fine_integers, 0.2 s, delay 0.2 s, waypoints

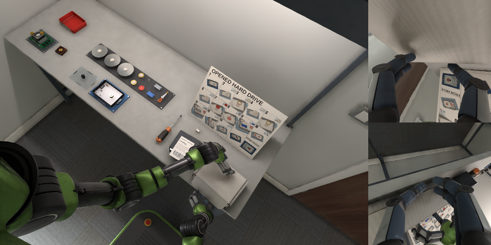R 405 -32 881, 53 51 -67, -30 86 42, 14, tips 0 -16 146, 12 15 146, -12 15 147. L 594 -53 933, 17 -62 -77, 64 66 -39, 70, tips 0 46 146, 12 -36 147, -12 -45 146. Base. Camera 205 -35 2034, 35 23 -91, 62 -78 5
40470,-3225,88134,-1940,24023,6756,1376,0,-1589,14570,1152,1500,14623,-1151,1494,14674,59378,-5275,93340,8328,25038,-7968,6957,0,4621,14560,1151,-3562,14663,-1151,-4530,14645,0,0,0

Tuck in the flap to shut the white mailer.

40470,-3225,89634,-1945,24019,6779,1416,0,-1611,14530,1152,1445,14567,-1151,1467,14670,59597,-5868,94140,8062,28299,-10620,7434,0,4615,14558,1151,-4471,14669,-1151,-4565,14645,18,25,-1
